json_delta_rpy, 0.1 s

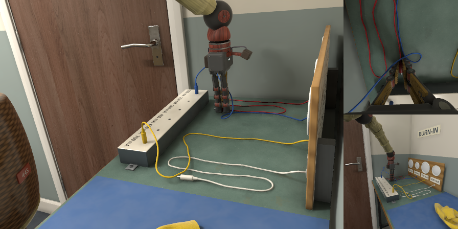R 734 292 20, 0 0 -100, -36 -93 0, 10. Base. Camera 689 -670 411, -12 91 -39, 99 8 -12

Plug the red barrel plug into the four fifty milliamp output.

{"arm": {"position": {"x": -0.5, "y": -0.3, "z": 4.6}, "rotation": {"roll": -0.3, "pitch": -0.4, "yaw": 0.0}, "grip": 0.00}}
